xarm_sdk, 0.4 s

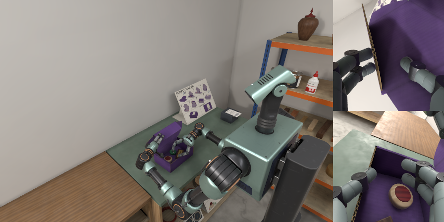R 533 16 97, 0 95 -30, 91 13 39, 35, tips 0 -26 145, 12 26 147, -12 27 147. L 630 81 193, 47 -88 -9, 42 31 -85, 36, tips 0 26 145, 12 -29 146, -12 -26 146. Base. Camera -185 707 1008, 65 -56 -51, -67 -74 -4
right.set_servo_cartesian([533.5, 16.2, 97.0, 128.1, -60.4, 145.8])
right.set_gripper_position(238)
right.move_thumb(0.0, -25.9, 145.1)
right.move_index(11.5, 26.2, 146.6)
right.move_middle(-11.5, 26.8, 146.6)
left.set_servo_cartesian([629.5, 80.8, 192.5, -96.2, 30.8, -155.0])
left.set_gripper_position(244)
left.move_thumb(0.0, 25.8, 144.7)
left.move_index(11.5, -28.8, 146.3)
left.move_middle(-11.5, -26.1, 146.3)
base.move(0.0, 0.0, 0.0)

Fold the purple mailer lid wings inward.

right.set_servo_cartesian([533.1, 14.6, 92.4, 128.6, -60.2, 145.4])
right.set_gripper_position(299)
right.move_thumb(0.0, -34.4, 147.1)
right.move_index(11.5, 26.4, 146.6)
right.move_middle(-11.5, 26.6, 146.1)
left.set_servo_cartesian([630.1, 104.5, 175.1, -96.5, 22.6, -152.9])
left.set_gripper_position(247)
left.move_thumb(0.0, 26.7, 145.6)
left.move_index(11.5, -24.0, 146.3)
left.move_middle(-11.5, -26.3, 146.4)
